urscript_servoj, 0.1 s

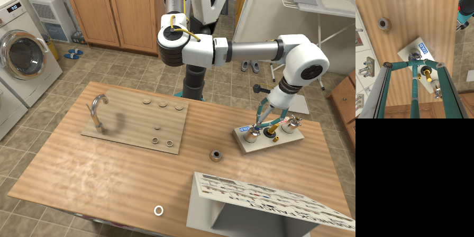R joints 74 38 -74 95 77 -97 -43, 622 -184 132, 0 0 -100, -13 99 0, 0, tips 0 -4 200, 4 3 200, -5 3 199. Torso joints 427. Base. Camera 756 -696 698, -47 35 -81, 55 84 5
servoj([1.2841, 0.6559, -1.2886, 1.6570, 1.3392, -1.6890, -0.7481])
rq_move(255)
set_thumb([0.000, -0.004, 0.200])
set_index([0.004, 0.003, 0.200])
set_middle([-0.005, 0.003, 0.199])
set_torso([0.427])
set_base([0.000, 0.000, 0.0000])

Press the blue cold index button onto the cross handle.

servoj([1.2725, 0.6505, -1.2960, 1.6431, 1.3304, -1.6759, -0.7560])
rq_move(243)
set_thumb([0.000, 0.009, 0.195])
set_index([-0.011, -0.007, 0.193])
set_middle([0.008, -0.005, 0.193])
set_base([0.000, 0.000, 0.0003])
